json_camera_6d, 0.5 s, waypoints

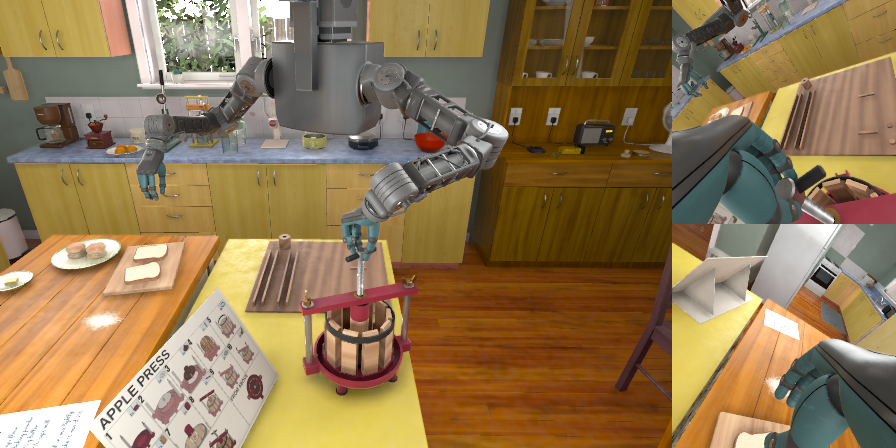R -573 -99 1330, 1 91 42, -15 42 -90, 36, tips 15 22 124, 24 72 126, 6 72 125, -10 40 66. L 58 64 966, -2 90 43, 60 36 -72, 17, tips 15 -29 124, 25 -61 125, 7 -61 125, -10 -43 56. Base. Camera 1692, 0 -90 -44
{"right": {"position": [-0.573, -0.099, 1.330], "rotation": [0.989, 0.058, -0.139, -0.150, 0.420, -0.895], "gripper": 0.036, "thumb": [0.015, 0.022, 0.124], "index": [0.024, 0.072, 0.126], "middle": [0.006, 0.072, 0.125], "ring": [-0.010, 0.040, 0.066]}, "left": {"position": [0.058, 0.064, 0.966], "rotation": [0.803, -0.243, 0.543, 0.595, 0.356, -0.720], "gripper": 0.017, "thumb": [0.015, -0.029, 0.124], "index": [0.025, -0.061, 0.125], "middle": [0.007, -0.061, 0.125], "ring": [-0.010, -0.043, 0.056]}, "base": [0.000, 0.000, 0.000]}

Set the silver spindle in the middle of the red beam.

{"right": {"position": [-0.573, -0.098, 1.330], "rotation": [0.989, 0.058, -0.139, -0.150, 0.420, -0.895], "gripper": 0.036, "thumb": [0.015, 0.022, 0.124], "index": [0.023, 0.073, 0.126], "middle": [0.006, 0.072, 0.125], "ring": [-0.010, 0.040, 0.066]}, "left": {"position": [0.058, 0.063, 0.965], "rotation": [0.804, -0.242, 0.543, 0.595, 0.357, -0.720], "gripper": 0.045, "thumb": [0.016, -0.012, 0.124], "index": [0.025, -0.080, 0.125], "middle": [0.007, -0.079, 0.124], "ring": [-0.010, -0.041, 0.060]}, "base": [0.000, 0.000, -0.001]}
